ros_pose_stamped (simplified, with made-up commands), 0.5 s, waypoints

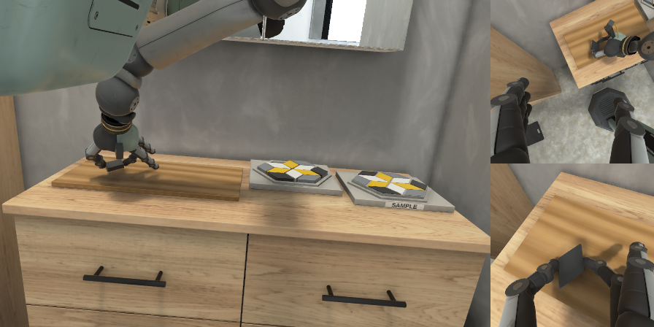R 586 70 54, 60 25 -76, 42 -91 3, 35, tips 0 -29 145, 23 90 139, 0 23 146, -23 91 138. L 425 266 333, 41 -14 -90, -51 -85 -10, 126, tips 0 76 145, 23 -74 147, 0 -74 147, -23 -74 147. Base. Camera -208 -209 315, 96 -4 -29, -2 -100 7
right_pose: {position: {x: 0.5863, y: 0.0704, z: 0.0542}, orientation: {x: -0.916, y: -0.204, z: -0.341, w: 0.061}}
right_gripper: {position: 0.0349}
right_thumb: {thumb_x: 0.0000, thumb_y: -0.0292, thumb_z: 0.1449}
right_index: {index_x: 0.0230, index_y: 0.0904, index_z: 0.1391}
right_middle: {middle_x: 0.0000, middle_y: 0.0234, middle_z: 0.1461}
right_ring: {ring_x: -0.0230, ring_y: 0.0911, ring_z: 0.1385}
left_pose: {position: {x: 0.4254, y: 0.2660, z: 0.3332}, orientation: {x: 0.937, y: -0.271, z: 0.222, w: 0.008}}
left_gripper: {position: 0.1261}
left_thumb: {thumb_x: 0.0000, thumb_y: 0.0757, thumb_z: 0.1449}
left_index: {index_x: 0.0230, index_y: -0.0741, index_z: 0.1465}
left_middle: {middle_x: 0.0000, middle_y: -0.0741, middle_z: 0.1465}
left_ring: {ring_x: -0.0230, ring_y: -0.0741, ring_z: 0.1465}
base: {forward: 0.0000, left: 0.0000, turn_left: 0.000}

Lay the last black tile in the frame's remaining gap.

right_pose: {position: {x: 0.6295, y: -0.0341, z: 0.0751}, orientation: {x: -0.921, y: -0.094, z: -0.378, w: -0.004}}
right_gripper: {position: 0.0210}
right_thumb: {thumb_x: 0.0000, thumb_y: -0.0251, thumb_z: 0.1439}
right_index: {index_x: 0.0230, index_y: 0.0918, index_z: 0.1377}
right_middle: {middle_x: 0.0000, middle_y: 0.0180, middle_z: 0.1445}
right_ring: {ring_x: -0.0230, ring_y: 0.0927, ring_z: 0.1372}
left_pose: {position: {x: 0.4255, y: 0.2648, z: 0.3334}, orientation: {x: 0.937, y: -0.271, z: 0.222, w: 0.007}}
base: {forward: -0.0007, left: -0.0005, turn_left: 0.000}
